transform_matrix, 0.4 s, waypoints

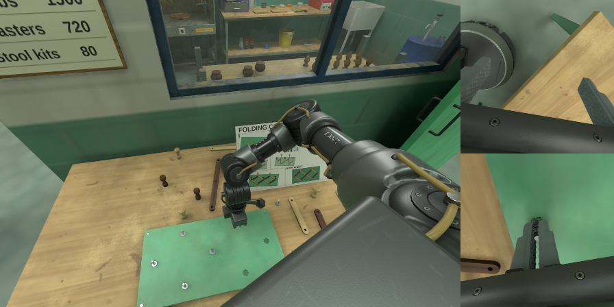R 392 -234 42, 0 0 -100, -96 28 0, 6. L 331 450 163, 0 0 -100, 99 13 0, 110. Base. Camera 119 -42 768, 59 -36 -72, -52 -85 0
right matrix: -0.280 -0.960 0.004 0.392 -0.960 0.280 -0.001 -0.234 0.000 -0.004 -1.000 0.042; gripper: 0.006
left matrix: -0.125 0.992 -0.001 0.331 0.992 0.125 0.003 0.450 0.003 0.000 -1.000 0.163; gripper: 0.110
base: 0.000 0.000 0.000

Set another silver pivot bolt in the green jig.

right matrix: -0.280 -0.960 -0.003 0.392 -0.960 0.280 0.004 -0.233 -0.003 0.004 -1.000 0.036; gripper: 0.000
left matrix: -0.117 0.993 -0.003 0.330 0.993 0.117 -0.001 0.450 -0.001 -0.003 -1.000 0.163
base: 0.000 0.000 0.001
